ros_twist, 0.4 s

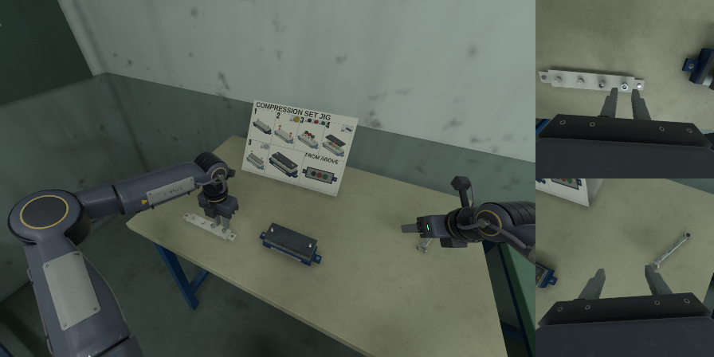R 444 -375 156, 56 5 -83, 9 -100 0, 68. L 512 171 57, 0 0 -100, -41 -91 0, 23. Base. Camera 57 3 646, 76 4 -65, 5 -100 0

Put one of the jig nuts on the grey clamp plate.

right_twist: {linear: {x: 0.000, y: 0.000, z: 0.000}, angular: {x: 0.00, y: 0.00, z: 0.00}}
right_gripper: {position: 0.068}
left_twist: {linear: {x: 0.002, y: 0.000, z: -0.057}, angular: {x: 0.00, y: 0.00, z: 0.00}}
left_gripper: {position: 0.023}
cmd_vel: {linear: {x: 0.000, y: 0.000}, angular: {z: 0.000}}
